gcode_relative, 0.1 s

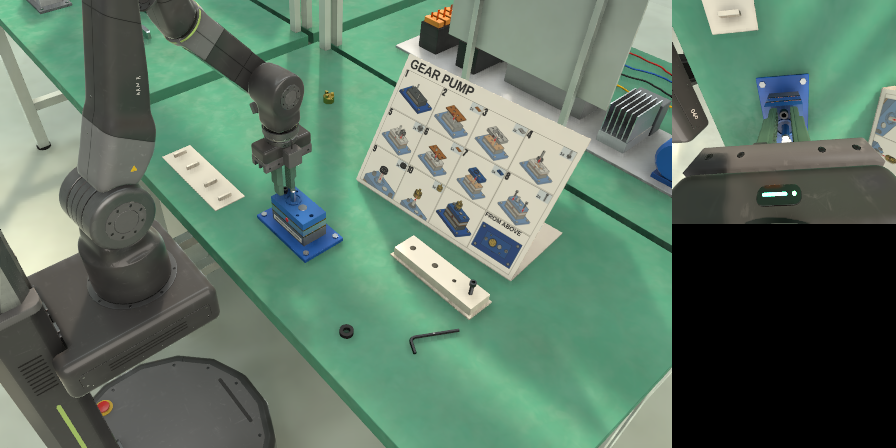R 395 -31 91, 0 0 -100, 100 2 0, 18. Base. Camera -110 -808 879, 46 55 -70, 78 -63 1

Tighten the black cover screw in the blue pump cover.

G91 G1 X-0.2 Y0.4 Z0.3 A0.0 B0.0 C11.8 S17.6
